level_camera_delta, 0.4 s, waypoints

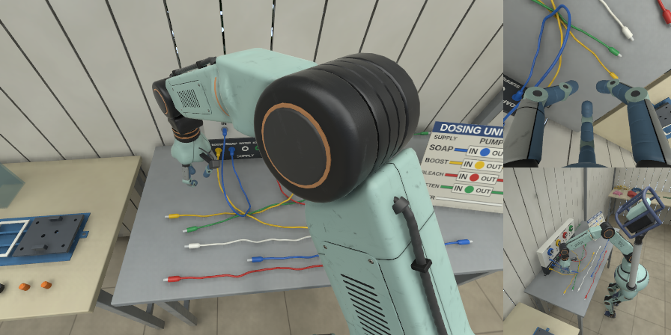R -152 492 403, -3 100 1, -96 -3 -29, 30, tips 0 -23 147, 20 12 146, -20 12 146. Base. Head -6 49. Camera 676, 0 75 66, 100 0 0

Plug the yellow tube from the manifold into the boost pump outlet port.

R429635469501465497501t500499500i500500500m500500500
